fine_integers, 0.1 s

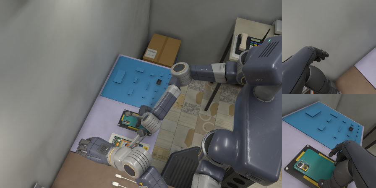R 456 66 868, 26 9 -96, 30 -95 -1, 43, tips 15 7 125, 15 87 125, 7 44 74, -10 40 66, -21 39 60. L 452 390 1157, 26 0 -97, -97 0 -26, 96, tips 15 12 123, 21 -106 124, 4 -106 125, -12 -107 122, -28 -104 102. Base. Camera 195 613 2029, 23 -50 -84, -88 -48 4
45614,6567,86811,-30228,-4579,-4289,4326,1499,699,12458,1532,8675,12532,657,4375,7416,-978,4009,6594,-2105,3935,5961,45249,39022,115720,-20808,20850,-2739,9600,1511,1200,12309,2106,-10566,12423,401,-10620,12530,-1250,-10691,12154,-2809,-10438,10221,0,0,0

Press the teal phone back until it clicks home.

44977,6456,86936,-28879,-8284,-3879,4866,1468,341,12455,1535,9054,12526,658,4365,7349,-979,4004,6568,-2164,3939,5908,45266,38982,115728,-20806,20850,-2718,9600,1511,1201,12309,2106,-10565,12424,401,-10619,12530,-1250,-10691,12154,-2809,-10438,10221,10,5,1
